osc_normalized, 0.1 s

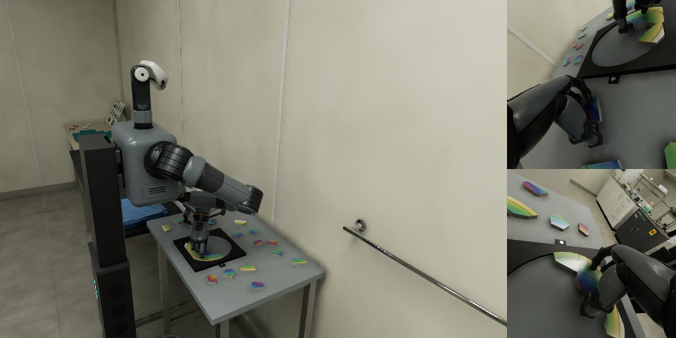R 249 -41 16, 1 -1 -100, -64 -77 0, 28, tips 17 16 109, 27 75 110, 6 45 63, -14 43 56. L 319 213 6, 0 0 -100, -68 73 0, 24, tips 17 -18 107, 26 -73 108, 6 -44 74, -13 -40 66. Base. Camera -241 -1179 854, 51 79 -34, 85 -53 4

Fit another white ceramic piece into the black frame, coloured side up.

[0.003, -0.006, 0.023, 0.000, 0.000, -0.021, 0.37, 0.000, 0.000, 0.000, 0.000, 0.000, 0.000, 0.000, -0.004, 0.015, 0.000, -0.002, 0.012, 0.000, 0.000, 0.000, 0.000, 0.000, 0.000, 0.82, 0.000, 0.000, 0.000, 0.000, 0.000, 0.000, 0.000, 0.000, -0.009, 0.000, 0.000, -0.006, 0.000, 0.000, 0.000]
